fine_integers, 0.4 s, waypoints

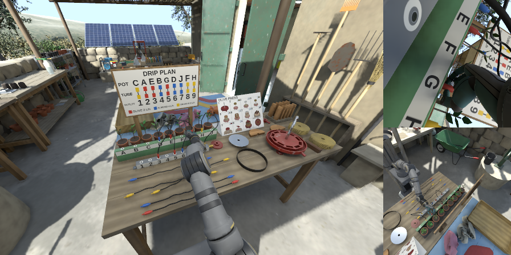R 752 -139 942, 74 -61 -29, 67 71 20, 3, tips 10 28 89, 16 49 92, 5 38 53. Base. Head -20 34. Camera 22 129 1512, 78 -28 -57, -34 -94 0
75225,-13882,94191,8185,16876,-3317,268,978,2793,8948,1592,4892,9249,511,3751,5255,0,0,0,-3457,6014

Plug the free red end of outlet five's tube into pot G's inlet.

72490,-12842,94626,8323,16970,-3453,1312,1161,2070,9001,1430,5772,9104,511,3751,5605,10,-19,2,-3457,6014
